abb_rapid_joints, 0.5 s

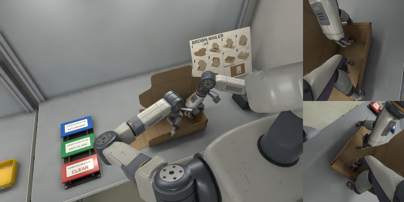R joints 56 33 -66 97 73 -80 -35, 495 -105 37, 0 -31 -95, 0 95 -31, 42, tips 15 20 124, 24 76 125, 6 77 125, -10 40 66, -22 39 60. L joints 59 28 -75 106 58 -87 32, 438 50 39, -33 30 -89, -67 59 45, 63, tips 19 8 123, 16 -96 126, 6 -43 75, -10 -40 66, -21 -38 60. Torso joints 671. Base. Camera -62 303 868, 65 -18 -74, -33 -94 -5
T_ROB_R: MoveAbsJ [55.5,33.4,-66.4,96.6,72.8,-80.1,-34.6], vmax, fine, tool0;
T_ROB_R: g_MoveTo 41.8;
T_ROB_R: Set_thumb [15.0,19.8,124.5];
T_ROB_R: Set_index [24.1,75.8,125.4];
T_ROB_R: Set_middle [6.3,77.4,125.3];
T_ROB_R: Set_ring [-9.8,40.1,65.9];
T_ROB_R: Set_little [-21.6,39.1,59.8];
T_ROB_L: MoveAbsJ [58.5,27.8,-75.5,106.3,57.6,-87.4,31.8], vmax, fine, tool0;
T_ROB_L: g_MoveTo 62.6;
T_ROB_L: Set_thumb [18.5,7.9,122.7];
T_ROB_L: Set_index [15.6,-96.0,126.2];
T_ROB_L: Set_middle [6.3,-43.4,74.8];
T_ROB_L: Set_ring [-10.0,-40.5,66.0];
T_ROB_L: Set_little [-21.2,-38.5,60.3];
Set_torso [670.9];
Set_base [0.0,0.0,0.0];

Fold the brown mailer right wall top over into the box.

T_ROB_R: MoveAbsJ [55.1,34.1,-66.3,96.2,72.9,-79.7,-35.7], vmax, fine, tool0;
T_ROB_R: g_MoveTo 36.5;
T_ROB_R: Set_thumb [15.1,27.1,124.5];
T_ROB_R: Set_index [23.9,77.9,125.3];
T_ROB_R: Set_middle [6.3,78.0,125.3];
T_ROB_R: Set_little [-21.5,39.1,59.9];
T_ROB_L: MoveAbsJ [58.2,27.1,-76.5,104.4,58.5,-88.5,31.1], vmax, fine, tool0;
T_ROB_L: g_MoveTo 61.3;
T_ROB_L: Set_thumb [17.7,7.3,122.8];
T_ROB_L: Set_index [16.5,-96.1,126.1];
T_ROB_L: Set_middle [6.3,-43.4,74.7];
T_ROB_L: Set_ring [-10.1,-40.7,66.0];
T_ROB_L: Set_little [-20.6,-38.7,60.3];
Set_torso [670.1];
